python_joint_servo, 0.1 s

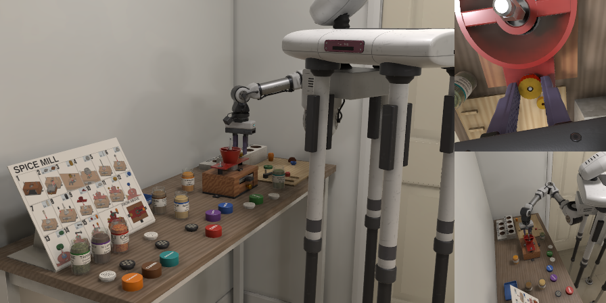R joints 59 108 -90 128 -75 79 130, 614 38 138, -1 1 -100, 89 45 0, 27. Torso joints 689. Base. Camera -942 1361 620, 76 -61 -23, -63 -78 0
arm.servo_j([1.038, 1.889, -1.572, 2.228, -1.305, 1.371, 2.270])
arm.gripper.move(0.027)
torso.move(0.689)
base.move(0.000, 0.000, 0.000)

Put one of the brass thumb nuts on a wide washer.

arm.servo_j([1.043, 1.938, -1.591, 2.232, -1.280, 1.322, 2.736])
arm.gripper.move(0.042)
